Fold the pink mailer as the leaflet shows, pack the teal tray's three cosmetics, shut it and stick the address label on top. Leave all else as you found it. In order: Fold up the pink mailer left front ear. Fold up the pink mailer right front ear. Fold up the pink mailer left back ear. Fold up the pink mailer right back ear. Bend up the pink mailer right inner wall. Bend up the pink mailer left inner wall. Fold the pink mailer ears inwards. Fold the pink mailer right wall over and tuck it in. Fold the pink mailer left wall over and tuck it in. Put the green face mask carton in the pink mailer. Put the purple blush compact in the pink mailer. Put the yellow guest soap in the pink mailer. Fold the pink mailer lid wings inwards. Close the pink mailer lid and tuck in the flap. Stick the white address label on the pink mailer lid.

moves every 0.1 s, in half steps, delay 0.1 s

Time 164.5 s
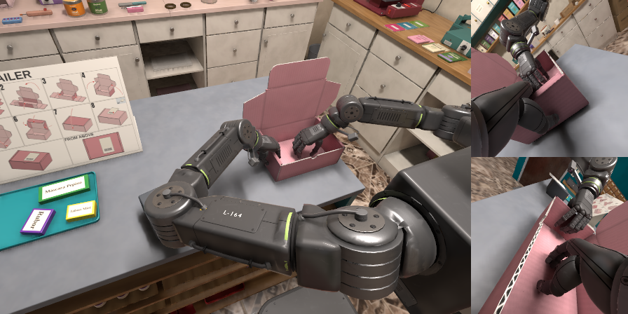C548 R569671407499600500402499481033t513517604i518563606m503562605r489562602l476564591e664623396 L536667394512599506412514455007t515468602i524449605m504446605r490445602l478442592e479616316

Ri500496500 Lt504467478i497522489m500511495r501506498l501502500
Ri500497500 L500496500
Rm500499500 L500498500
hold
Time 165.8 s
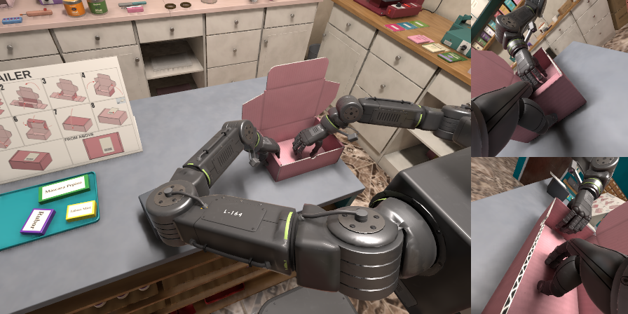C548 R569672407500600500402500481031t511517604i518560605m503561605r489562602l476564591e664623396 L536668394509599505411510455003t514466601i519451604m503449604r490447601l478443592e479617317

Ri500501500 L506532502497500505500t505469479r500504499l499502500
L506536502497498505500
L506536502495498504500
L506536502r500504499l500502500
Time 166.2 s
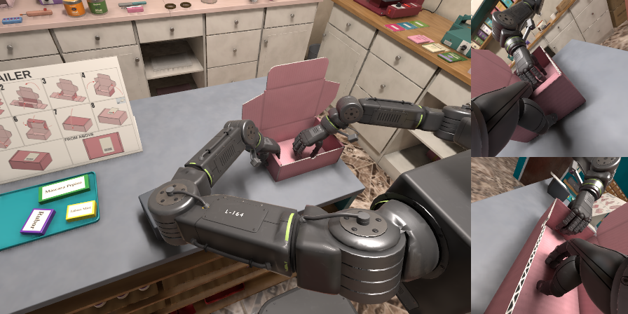C548 R569672407500600500402500480032t513517604i518561605m503561605r489562602l476564591e663623396 L536669394506600505411508455003t514466601i519451604m504449603r490448601l477445592e480617318

hold
L504534501i498518492l500503499
hold
hold
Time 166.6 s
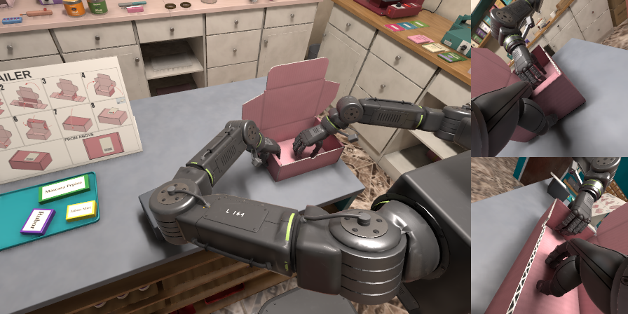C548 R569672407500600500402500481032t513517604i518561605m503561605r489562602l476564591e663623396 L536669394505600504411507455003t513467601i518452603m504450602r490448601l477446592e480617319

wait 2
L503526502t505473485i502515494m500505499l501501500
Lt503480491i502511496m500503500r500502500
L506526502t502487495i502507498m500501501r500501500
Rt499500500 Lt501490497i501505499m500500501l501500500
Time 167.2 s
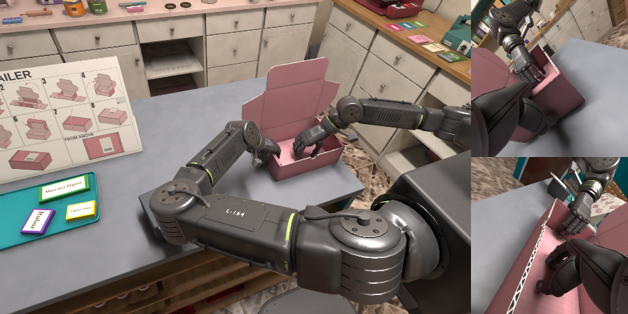C548 R570672407500600500402500481032t513517604i518561605m503561605r489562602l476564591e663623396 L536670394505600504411506455003t513467601i516452604m504450603r490448601l477447591e480617319

L504526501t501492498i500503499m500499500
L504526501t501494498i500502499m500499500r500500501
L503526499t501494499i500501500l500499500
Lt501495499m500499501
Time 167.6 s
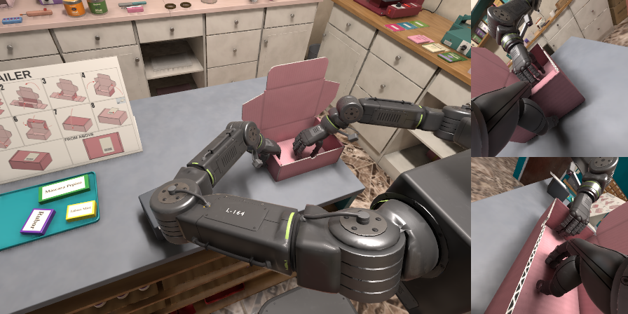C548 R570672407500600500402500481032t513517604i518561605m503561605r489562602l476564591e663623396 L536671394505600505411506455006t513469603i517452604m504449604r489449602l477447591e480617319

Lt501496499i500500501r500501500
L502522497m500499500r500502499
Lt500496499m500499500l500499500
hold
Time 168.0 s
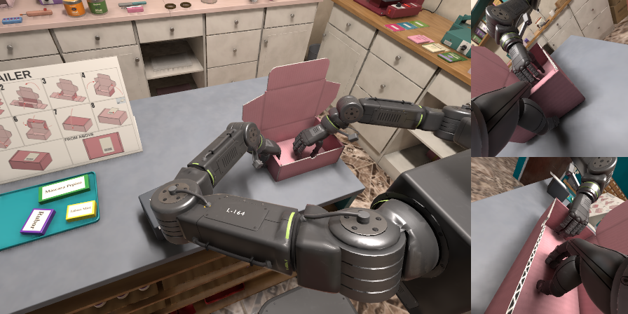C548 R570672407500600500402500481031t513517604i518561605m503561605r489562602l476564591e663623396 L536671395504600505411506455008t513471603i517451605m504448604r489449602l477446591e480617319

hold
R511474505t499499501 Lt500496499i500500499
R520444509
R529416515 Li500499500
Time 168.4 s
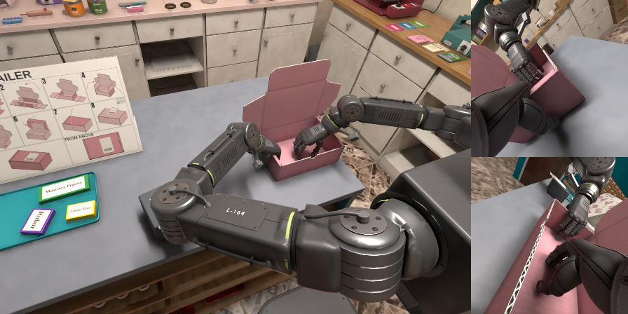C548 R570670407500600500402500481032t512517605i518561605m503561605r489562602l476564591e664623396 L536671395504600506411506455009t513471603i517452604m504447604r489450602l476445591e480618319

R534404518500498500500t500501499
R546410525498494503500
R562426530497490508500
R577454533496488512500 Li500501500
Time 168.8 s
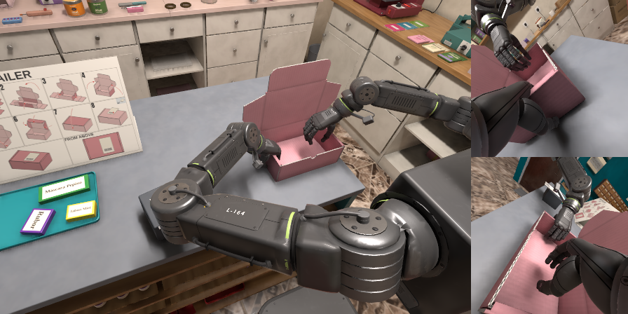C548 R577655410499600500402499479031t512517604i518561605m503561605r489562602l476564591e669617397 L536671395504600506411506455009t513471603i517451604m504447604r489450602l476445591e480617319

R581484534496486512500
R565514526496488509500
R542536517
R520552509499496502500
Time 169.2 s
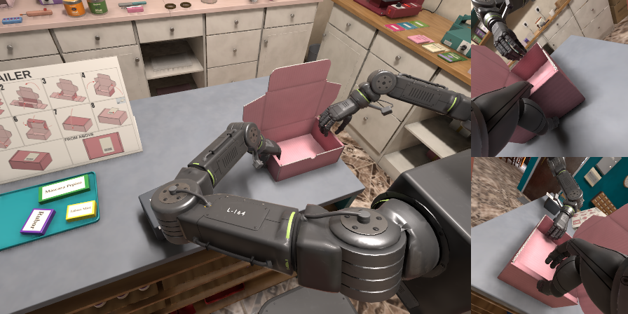C548 R588653415492600498404492472031t512517604i518561605m503561605r489562602l476564591e679615394 L536671395504600505411506455009t513471603i517452604m504447604r489450602l476445591e480618319

R508556503e503514492
R502544501
hold
R500510500500500500500
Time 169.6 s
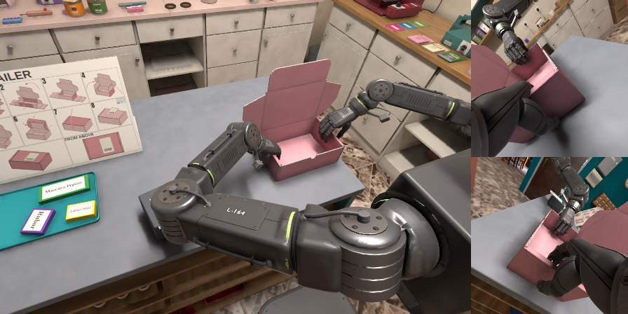C548 R590660416492600497405491471031t512517604i518561605m503561605r489562602l476564591e680617392 L536671395504600505411506455009t513471603i517452604m504447604r489450602l476445591e480617319

hold
hold
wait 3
R496502502
hold
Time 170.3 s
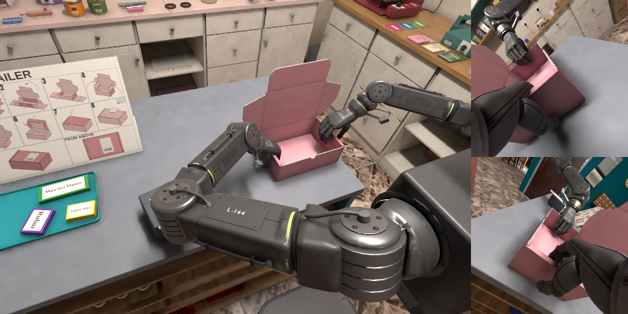C548 R590661416492600498405491471031t512517604i518561605m503561605r489562602l476564591e680617392 L536671395504600505411506455009t513471603i517452604m504447604r489450602l476445591e480617319

hold
R499500502
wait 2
Rt500504500i500496500m500495500r500495500l500494500 Lt501491498i500502499m500501500
Lt502486495i500505498m500503499
Rt500504500i500496500m500495500r500495500l501494500 Lr500501500
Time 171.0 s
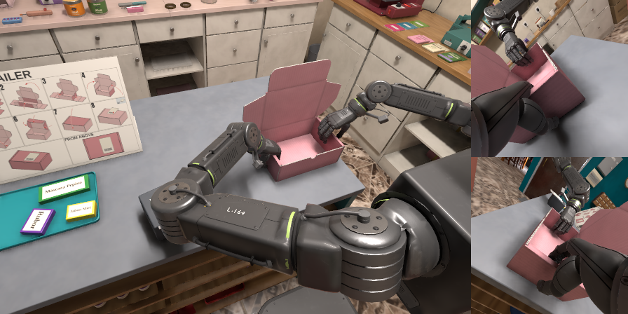C548 R590661416492600498405491471030t512518604i518561605m503560605r489561602l476563591e679617392 L536671395504600505411506455009t513471603i517452604m504447604r489450602l476445591e480617319

Rt500503500i500496500m500495500r500495500l501495500 Lt502485495i500505498m500503499
Rt500503500i500496500m500495500r500495500l500495500
Rt500503500i500496500m500495500r500495500l500496500 Lm500501500
Rt500503500i500496500m500495500r500495500l500496500
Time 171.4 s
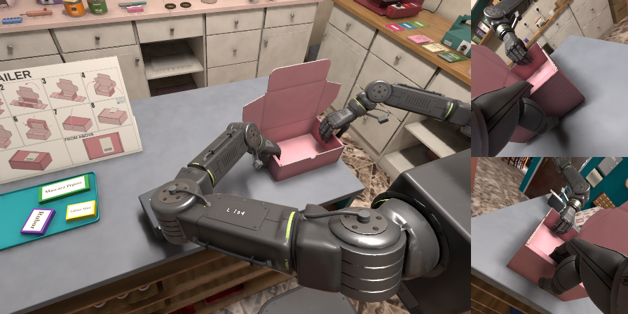C548 R590661416492600498405491471019t512523604i518555605m503553605r489554602l477555591e679617392 L536671395504600506411506455006t513470603i518453604m504450603r489450602l476445591e480617319

Rt500503500i500496500m500495500r500495500l500501500
Rt500504500i500496500m500499500r501500500l500501500
Rt500504500i500496500m500501499
Rt500504500i500496500m500501499r500500499
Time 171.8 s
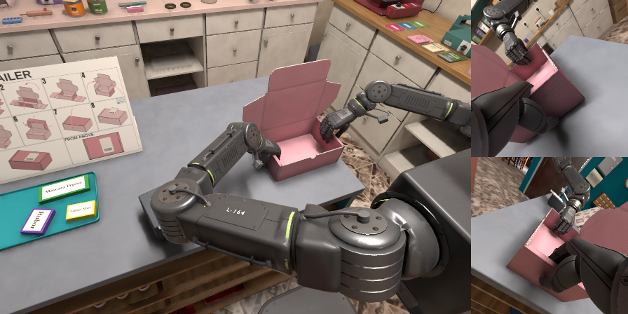C548 R589661416492600498405491471011t513526604i518550605m503550606r489551603l477554592e679618392 L536671395504600505411506455006t513470603i518453604m504450604r489450602l476445591e480617319

Rt500504500i500495500
Rt500501500i500499500
Rt501506498i500496498m500498499
Rt501513496i499493497m500496499r501498499l500499500
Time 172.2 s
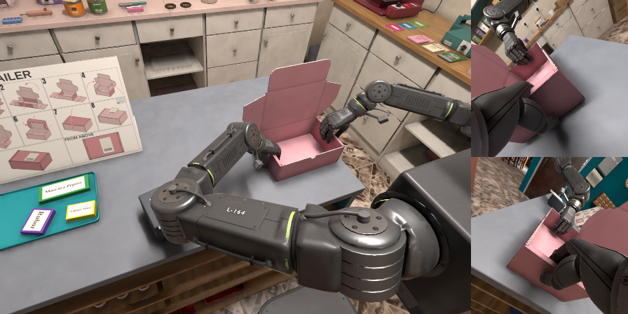C548 R589661416492600498405491471008t513529605i518548606m503551605r489552602l477554592e679617392 L536671395504600505411506455006t513470603i518453604m504450604r489450602l476445591e480617319

Rt502517493i499490496m500495498r501497499
hold
Ri500490496m501495498
hold
Rl500499500
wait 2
L501514498497500498500
L500504500498500499500
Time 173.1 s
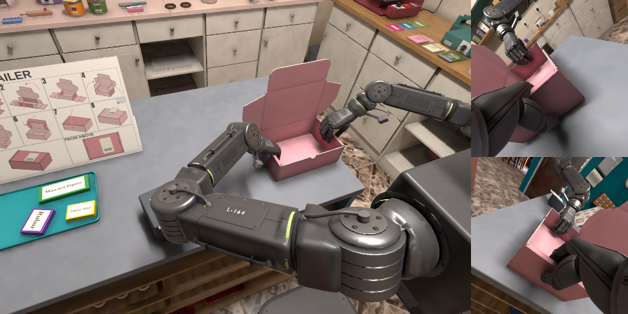C548 R590661416492600498405491471005t513531604i518547605m504550605r490551602l477554592e679617392 L536671395504600505411506455006t513470603i518453604m504450604r489450602l476445591e480617319

R500492500 L502492501501500498500
R500478500 L502478501t501486495r500502499
R501464498 L503464499
R501456496 L502452497t501486495i499507498m500502500e493478503
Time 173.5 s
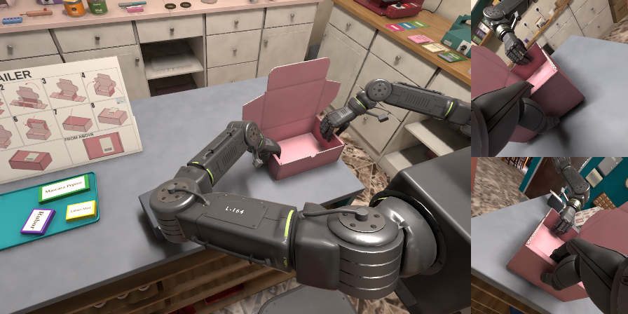C548 R589660417492600497405491471005t513530604i518547605m504549605r490551602l477554592e680617392 L536670395504600506411506455006t513469603i518452604m504450604r489449602l476445591e480617319

R502462494 L502458494e493478503
R501476496 Lm500502499
Rt502516494l501499500 L501488498
Lt501485494
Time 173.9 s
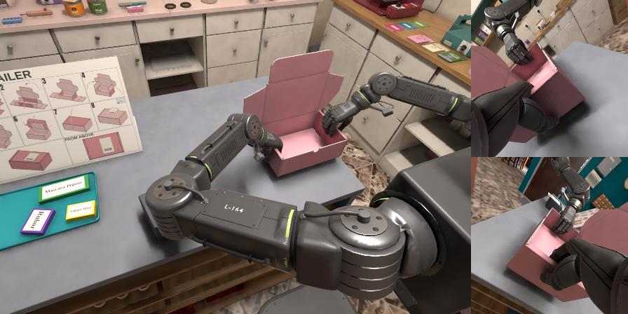C548 R590654416492600498405491471005t513531604i518547605m504549605r490551602l477554592e680615393 L536664395504600506411506455005t513469604i517452605m503450604r489449602l476445591e479614319

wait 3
L501498498501498498500
hold
R501500496
hold
hold
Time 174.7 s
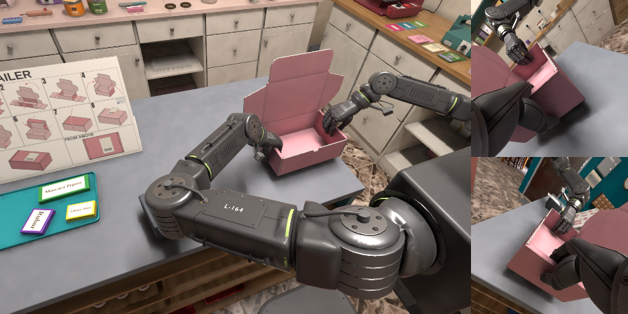C548 R590654416492600497405491471005t513530604i518547605m504549605r490551602l477553592e680615393 L536664395504600506411507455005t513470604i517453604m503450604r489449602l476445591e479613319

hold
hold
Lr501501500 B499503498
B497512492
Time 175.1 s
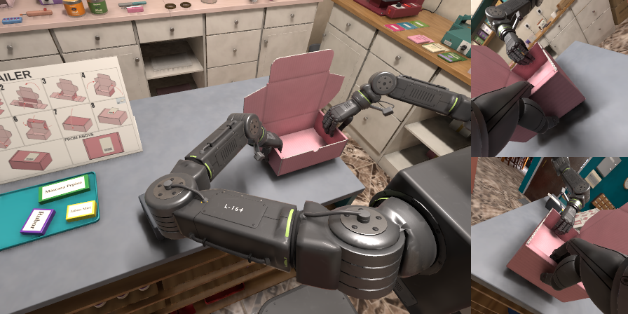C548 R590654416492600497405491471005t513530604i518547605m504549605r490551602l477553592e680615393 L536664395504600506411506455005t513470604i517453604m503450604r489449602l476445591e479613319

B495525483
Lr500502499 B492538475
R491496492 B490548469
B489556465
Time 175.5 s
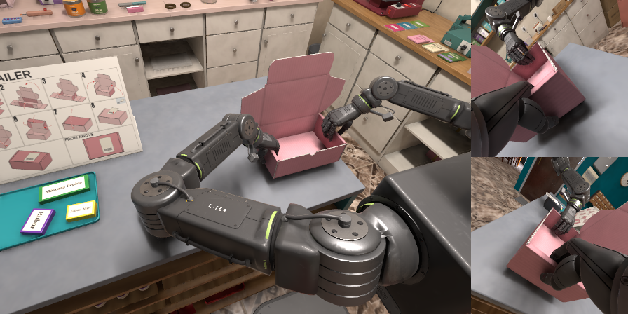C548 R587654410492600498403491477005t513530604i518547605m504549605r490551602l478553592e676615383 L532664392504600505409506460005t513470604i517453604m503450604r490449602l476445591e472613318

B489560462
B488560461
B489558463
B490552466
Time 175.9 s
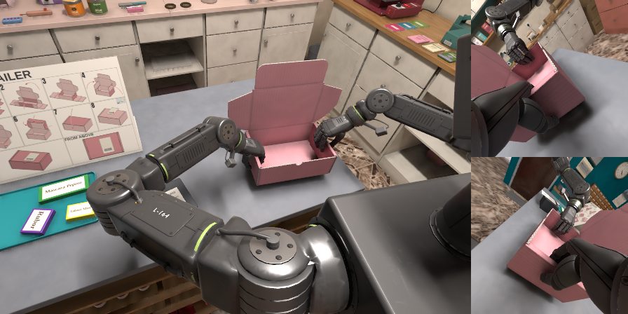C548 R577654397492600499401492488005t513530604i518547605m504549605r490551602l478553592e664615361 L521664385505600505405507470005t513470604i517453604m503450604r490449602l476445591e454613320

B491543472
B493532479
Li500507497 B496520487
Rm500497499r500499500l499499500 Lr500501500
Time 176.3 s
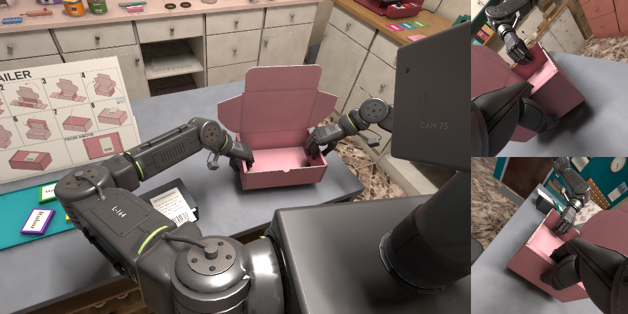C548 R570654389492600500400492496005t513530604i518547605m504549605r490551602l478553592e653615345 L513664382506600505403507478005t513470604i517453604m503450604r490449602l476445591e440613322

hold
hold
Lr500502499
Rt503516494r500498500l500498499
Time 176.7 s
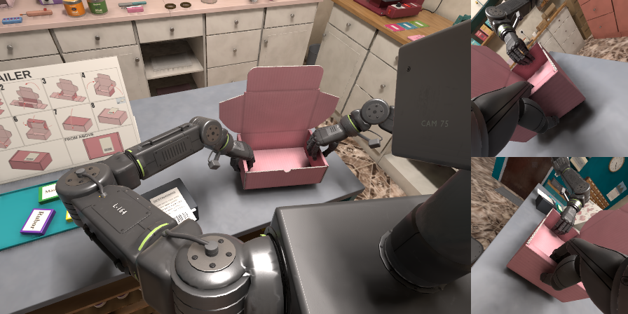C548 R571654390491600499400491496005t513530604i518547605m504549605r490551602l477553592e652615344 L514664383506600504403506478005t513470604i518453604m503450604r490449602l476445591e439613323

hold
hold
hold
R501514498t502516494r500497499l501499500 L501514498r500501500
